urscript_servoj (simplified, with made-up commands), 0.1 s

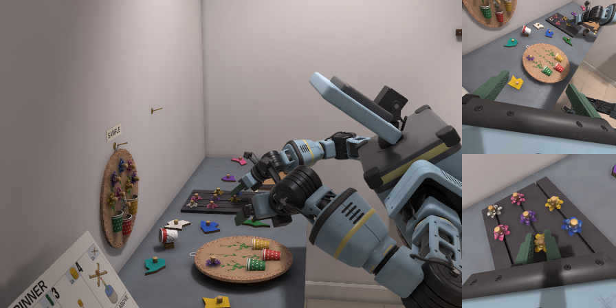R joints 107 66 -82 102 -143 60 69, 652 -437 830, 72 -23 -65, -31 -95 0, 21. L joints 65 82 -3 113 124 -72 150, 465 341 1049, 40 -71 -58, -86 -50 1, 110. Torso joints 306. Base. Camera 352 1472 1506, 16 -95 -26, -99 -16 -1
right: servoj([1.8669, 1.1523, -1.4251, 1.7841, -2.5038, 1.0419, 1.2038])
right: rq_move(207)
left: servoj([1.1390, 1.4346, -0.0453, 1.9732, 2.1561, -1.2619, 2.6265])
left: rq_move(0)
set_torso([0.306])
set_base([0.000, 0.000, 0.0000])

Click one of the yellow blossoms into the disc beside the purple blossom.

right: servoj([1.8527, 1.1493, -1.4270, 1.7762, -2.5179, 1.0294, 1.2127])
